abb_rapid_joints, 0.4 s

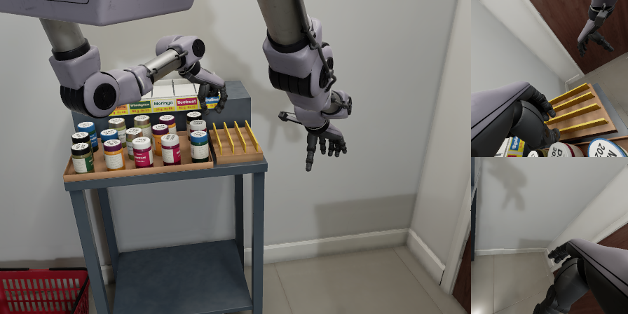R joints 36 -7 28 164 28 -166, 620 -65 809, 0 0 -100, 100 0 0, 96, tips 15 -12 123, 26 105 124, 5 106 125, -16 106 122, -40 102 103. L joints 8 0 94 11 -62 -29, 534 246 923, 10 10 -99, -91 42 -4, 21, tips 15 -28 124, 22 -64 126, 5 -65 125, -11 -40 66, -27 -38 60. Torso joints 610. Base. Camera -381 -512 1365, 72 53 -45, 59 -81 -2
T_ROB_R: MoveAbsJ [35.7,-7.5,28.4,163.8,28.1,-165.8], vmax, fine, tool0;
T_ROB_R: g_MoveTo 96.0;
T_ROB_R: Set_thumb [15.0,-12.0,123.1];
T_ROB_R: Set_index [25.9,105.4,124.4];
T_ROB_R: Set_middle [5.0,106.3,125.3];
T_ROB_R: Set_ring [-16.1,106.2,121.7];
T_ROB_R: Set_little [-39.7,102.0,103.2];
T_ROB_L: MoveAbsJ [7.5,-0.3,93.6,10.6,-62.4,-28.8], vmax, fine, tool0;
T_ROB_L: g_MoveTo 21.1;
T_ROB_L: Set_thumb [15.2,-28.4,124.5];
T_ROB_L: Set_index [22.0,-64.0,125.9];
T_ROB_L: Set_middle [5.0,-65.1,125.5];
T_ROB_L: Set_ring [-11.3,-40.1,66.5];
T_ROB_L: Set_little [-27.1,-37.7,60.0];
Set_torso [609.7];
Set_base [0.0,0.0,0.0];

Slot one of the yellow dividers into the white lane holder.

T_ROB_R: MoveAbsJ [35.7,-7.5,28.4,163.9,28.1,-165.9], vmax, fine, tool0;
T_ROB_L: MoveAbsJ [13.1,-4.4,81.6,12.3,-55.9,-42.2], vmax, fine, tool0;
T_ROB_L: g_MoveTo 12.0;
T_ROB_L: Set_thumb [15.2,-31.4,124.5];
T_ROB_L: Set_index [21.7,-62.8,125.7];
T_ROB_L: Set_middle [5.0,-61.9,125.2];
T_ROB_L: Set_ring [-11.3,-40.1,65.5];
T_ROB_L: Set_little [-27.0,-37.7,59.0];
Set_base [0.0,-0.1,0.0];
